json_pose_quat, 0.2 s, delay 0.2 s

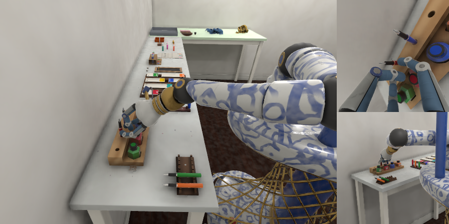R 530 330 86, 76 27 -59, -57 -17 -80, 25, tips 0 20 121, 18 10 146, -18 11 147. Base. Camera 193 695 471, 35 -75 -56, -90 -43 2
{"arm": {"position": [0.530, 0.330, 0.086], "rotation": [0.372, -0.722, 0.526, -0.254], "gripper": 0.025, "thumb": [0.000, 0.020, 0.121], "index": [0.018, 0.010, 0.146], "middle": [-0.018, 0.011, 0.147]}, "base": [0.000, 0.000, 0.000]}

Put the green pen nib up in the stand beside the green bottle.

{"arm": {"position": [0.484, 0.332, 0.097], "rotation": [0.283, -0.766, 0.546, -0.187], "thumb": [0.000, 0.020, 0.122], "index": [0.018, 0.010, 0.147], "middle": [-0.018, 0.010, 0.147]}}
